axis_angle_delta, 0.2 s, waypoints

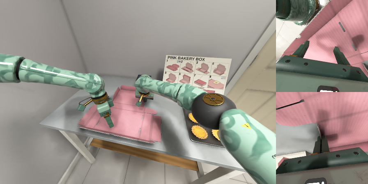R 677 66 22, 42 -1 -91, 1 100 -1, 2. L 462 226 49, -9 -19 -98, 79 58 -18, 81. Base. Head 12 37. Camera 198 18 458, 78 16 -61, 20 -98 0

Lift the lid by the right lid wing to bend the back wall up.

right position: 0.0 0.0 -0.1; rotation: -0.04 -0.92 0.39 0.1; gripper: 0.3
left position: 1.5 0.1 -0.3; rotation: -0.02 -0.41 0.91 18.7; gripper: 7.8
base: 0.0 0.0 0.0
